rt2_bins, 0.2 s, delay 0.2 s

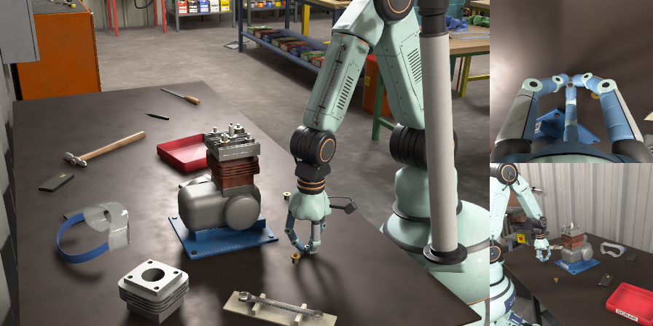R 176 250 16, 0 0 -100, 43 91 0, 8, tips 0 -13 146, 9 5 145, -11 5 145. Base. Camera -63 1305 711, 32 -85 -41, -94 -35 0

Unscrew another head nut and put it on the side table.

0 128 128 128 128 128 128 224 128 126 128 130 129 128 127 129 128 128 128 128
